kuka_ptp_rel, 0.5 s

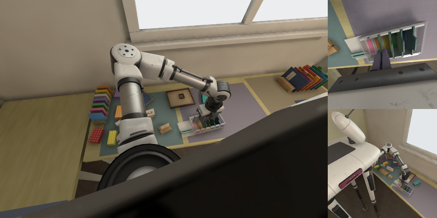R joints -1 101 104 123 -93 -72 -114, 456 -340 80, 0 1 -100, -10 -100 -1, 3. Torso joints 636. Base. Head -20 56. Camera 236 -25 650, 52 -19 -83, -35 -94 0

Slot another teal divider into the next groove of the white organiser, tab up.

PTP_REL {A1 0.58, A2 0.03, A3 1.73, A4 -0.27, A5 0.78, A6 1.47, A7 -0.23}
GRIP(3.0)
SET_torso({t1 -3.1})
